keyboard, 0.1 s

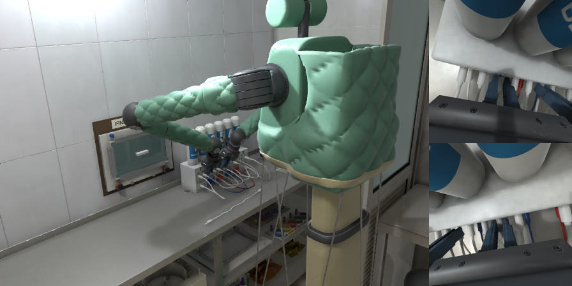R 18 776 1911, -42 89 16, 70 21 68, 12. L -60 772 1835, -16 89 44, 71 -21 68, 12. Base. Camera 880, -1 31 95, 100 4 0

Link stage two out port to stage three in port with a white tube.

R> x12 L> z15
